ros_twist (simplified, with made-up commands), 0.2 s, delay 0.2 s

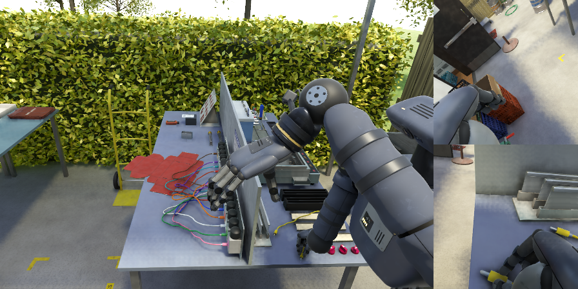R 109 -377 18, 20 41 -89, 90 -44 0, 0, tips 17 37 124, 16 58 125, 7 45 62, -10 43 55, -22 42 50. L 531 143 753, 0 0 -100, -100 0 0, 96, tips 15 12 123, 21 -106 124, 4 -106 125, -13 -107 122, -28 -104 102. Base. Camera 624 573 1081, -7 -89 -45, -100 6 4

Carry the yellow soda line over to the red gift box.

right_twist: {linear: {x: 0.000, y: 0.000, z: 0.000}, angular: {x: 0.00, y: 0.00, z: 0.00}}
right_gripper: {position: 0.004}
right_thumb: {thumb_x: 0.008, thumb_y: -0.019, thumb_z: 0.002}
right_index: {index_x: -0.001, index_y: 0.024, index_z: 0.002}
right_middle: {middle_x: 0.000, middle_y: 0.000, middle_z: 0.000}
right_ring: {ring_x: 0.000, ring_y: 0.000, ring_z: 0.000}
right_little: {little_x: 0.000, little_y: 0.000, little_z: 0.000}
left_twist: {linear: {x: 0.000, y: 0.000, z: 0.000}, angular: {x: 0.00, y: 0.00, z: 0.00}}
left_gripper: {position: 0.096}
left_thumb: {thumb_x: 0.000, thumb_y: 0.000, thumb_z: 0.000}
left_index: {index_x: 0.000, index_y: 0.000, index_z: 0.000}
left_middle: {middle_x: 0.000, middle_y: 0.000, middle_z: 0.000}
left_ring: {ring_x: 0.000, ring_y: 0.000, ring_z: 0.000}
left_little: {little_x: 0.000, little_y: 0.000, little_z: 0.000}
cmd_vel: {linear: {x: 0.000, y: 0.000}, angular: {z: 0.00}}
